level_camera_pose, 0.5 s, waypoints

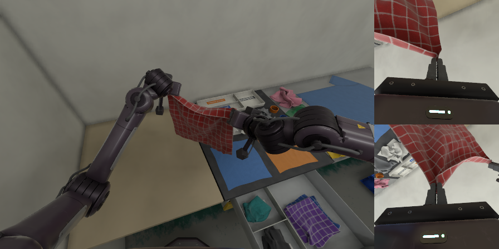R 168 399 392, -15 52 84, -93 -36 6, 2. L -78 397 551, 2 64 77, -97 -17 17, 2. Base. Head 0 49. Camera 1590, 0 75 66, 100 0 0
R542600348485552584407464506002 L481599388502564577403483517002 B500500500 E500500

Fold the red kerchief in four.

R521601339487542590406467502003 L459600380495561579404475514003
